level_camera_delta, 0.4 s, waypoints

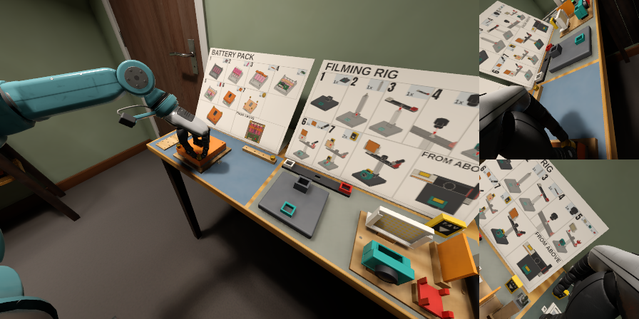R 428 134 59, 0 100 0, 41 0 91, 16, tips 15 25 125, 15 69 126, 6 43 74. L -119 295 361, -1 100 2, -100 -1 2, 3, tips 16 -34 124, 16 -59 126, 7 -45 63. Base. Head 24 41. Camera 351, 0 66 75, 100 0 0

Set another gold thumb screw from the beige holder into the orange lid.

R500500500500500500501t500499500i500500500m500500500 L500501499499607501497t501489496i502512496m500500500 B500500500
